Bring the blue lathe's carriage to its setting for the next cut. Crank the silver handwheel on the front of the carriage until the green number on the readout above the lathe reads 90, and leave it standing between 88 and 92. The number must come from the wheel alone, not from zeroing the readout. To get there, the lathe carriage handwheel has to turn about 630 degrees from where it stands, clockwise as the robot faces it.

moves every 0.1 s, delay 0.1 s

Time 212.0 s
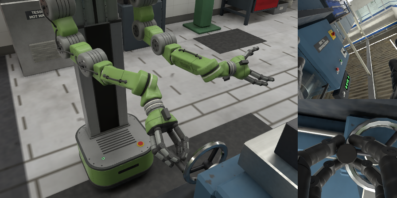C536 R519633365536545418586518548003t518490646i518509647m482510646r482491647e445616470 L615622481592512537474447581126t518574647i518426647m482426647r482574647e517616520

R501510498
R504520499501500498500
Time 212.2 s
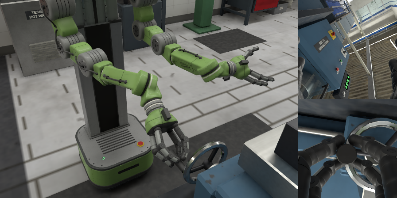C536 R519633365536545418586518548003t518490646i518509647m482510646r482491647e445616470 L615622481592512537474447581126t518574647i518426647m482426647r482574647e517616520

R508530502502500497500
R516535507503500495500r500501499
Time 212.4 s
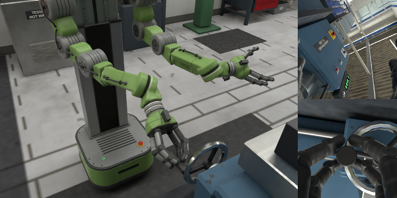C536 R519636365537544418586517548003t518490646i518509647m482510646r482489647e445617470 L615622481592512537474447581126t518574647i518426647m482426647r482574647e517616520

R525534511504500493500r500504498
R531527514505500492500m500499500r500507497
